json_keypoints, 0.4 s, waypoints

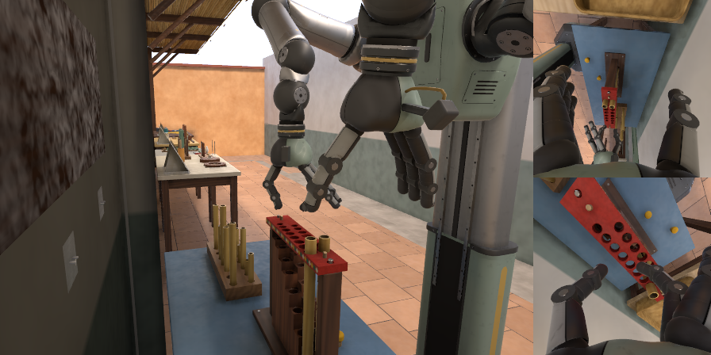R 442 21 357, -1 2 -100, -82 57 2, 39, tips 0 -29 145, 23 100 131, 0 27 146, -23 101 131. L 476 356 460, -1 -17 -99, 100 -1 -1, 126, tips 0 76 145, 23 -74 147, 0 -74 147, -23 -74 147. Base. Camera 728 721 567, -30 -93 -20, -95 31 0
{"right": {"points": [442.5, 18.1, 477.4, 465.9, 3.7, 357.0, 417.8, 37.5, 357.9], "thumb": [0.0, -29.3, 145.2], "index": [23.0, 100.2, 131.0], "middle": [0.0, 27.2, 146.5], "ring": [-23.0, 101.0, 130.7]}, "left": {"points": [477.4, 375.7, 578.7, 548.8, 355.0, 459.5, 402.8, 356.0, 461.3], "thumb": [0.0, 75.7, 144.9], "index": [23.0, -74.1, 146.5], "middle": [0.0, -74.1, 146.5], "ring": [-23.0, -74.1, 146.5]}, "base": [0.0, 0.0, 0.000]}

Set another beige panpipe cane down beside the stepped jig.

{"right": {"points": [470.6, -127.1, 477.5, 498.6, -131.3, 357.2, 440.7, -118.8, 357.8], "thumb": [0.0, -28.8, 145.1], "index": [23.0, 102.4, 128.9], "middle": [0.0, 27.1, 146.4], "ring": [-23.0, 102.3, 129.9]}, "left": {"points": [477.3, 376.0, 578.9, 548.8, 355.5, 459.8, 402.7, 356.4, 461.5]}}
